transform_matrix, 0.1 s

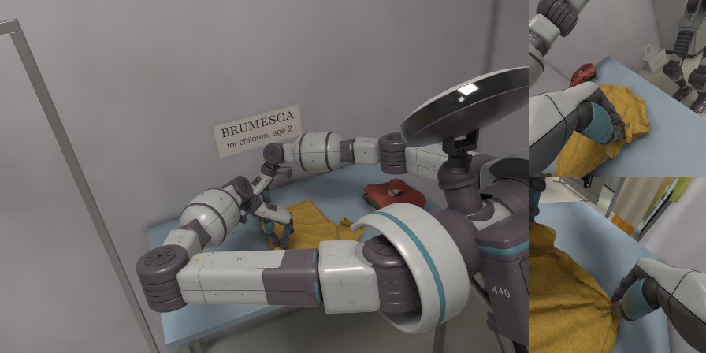R 878 180 38, 0 -4 -100, 5 100 -4, 0, tips 21 49 154, 30 66 156, 5 60 154. L 636 210 82, -1 1 -100, 25 97 1, 0, tips 21 -47 154, 29 -63 155, 6 -61 153. Base. Camera -385 609 1030, 80 -30 -53, -42 -90 -13
right matrix: -0.999 0.053 -0.001 0.878 0.053 0.998 -0.041 0.180 -0.001 -0.041 -0.999 0.038; gripper: 0.000; thumb: 0.021 0.049 0.154; index: 0.030 0.066 0.156; middle: 0.005 0.060 0.154
left matrix: -0.968 0.251 -0.008 0.636 0.250 0.968 0.013 0.210 0.011 0.011 -1.000 0.082; gripper: 0.000; thumb: 0.021 -0.047 0.154; index: 0.029 -0.063 0.155; middle: 0.006 -0.061 0.153
base: 0.000 0.000 0.000

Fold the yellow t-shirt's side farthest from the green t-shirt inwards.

right matrix: -0.999 0.053 -0.001 0.878 0.053 0.998 -0.041 0.175 -0.001 -0.041 -0.999 0.040; thumb: 0.025 0.083 0.138; index: 0.028 0.043 0.145; middle: 0.007 0.050 0.148
left matrix: -0.972 0.234 -0.008 0.635 0.234 0.972 0.013 0.189 0.011 0.011 -1.000 0.082; thumb: 0.025 -0.084 0.138; index: 0.029 -0.039 0.144; middle: 0.007 -0.052 0.149
